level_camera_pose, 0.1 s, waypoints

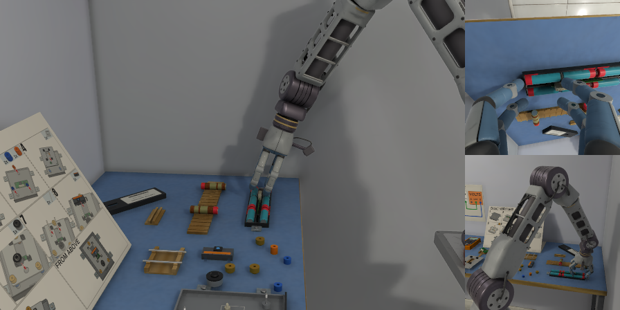R 70 456 1130, -35 93 -8, -11 -13 -99, 60, tips 18 -37 147, 18 38 147, -18 33 146, -18 -33 147. Base. Camera 492, 0 32 95, 100 0 0
R518614533465593492489487401060t500500500i500500500m500500500r500500500 B500500500

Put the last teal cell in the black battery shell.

R517614533464593493487487402067t500495500i500506500m500507500r500493500
